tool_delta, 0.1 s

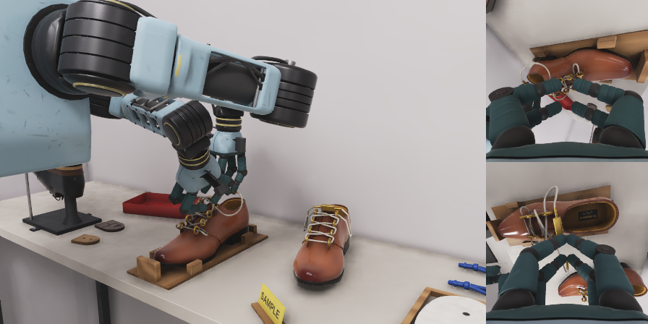R -46 236 956, -8 100 3, 72 3 70, 0, tips 19 -7 130, 19 6 130, -19 8 133, -19 -8 132. L -86 246 853, 6 81 58, -79 39 -47, 12, tips 19 14 109, 19 -14 109, -19 -15 109, -19 14 109. Base. Camera 396, 0 18 98, 100 2 0

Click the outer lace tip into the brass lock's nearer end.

R520485506501501487501t500502499i500497498m500490496r500509497 L519485492497505462501t500499500i500500500m500500500r500500500 B500500500
